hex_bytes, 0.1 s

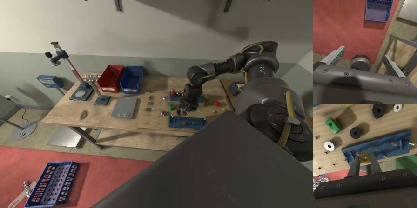R 184 583 397, -1 100 0, 99 1 -13, 28. L -867 482 -125, -1 100 1, 9 -1 100, 110. Base. Head -32 52. Camera 697, -1 78 63, 100 1 0

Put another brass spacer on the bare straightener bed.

7F78798858027FD7EFD647F47FC7F5800800800000800800800800800
